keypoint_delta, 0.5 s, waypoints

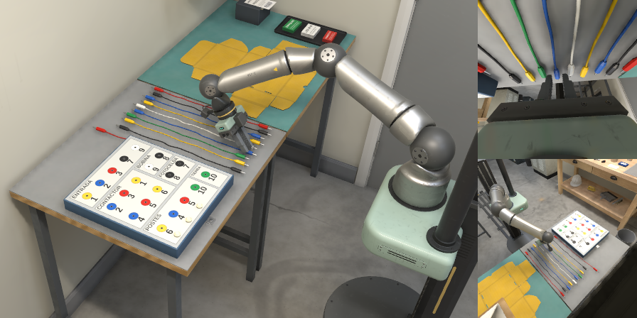R 93 1257 1464, 52 81 -26, 45 0 89, 20. Camera 1284, 4 67 74, 100 -6 0

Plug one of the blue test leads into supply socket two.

R502511498510500518492500482
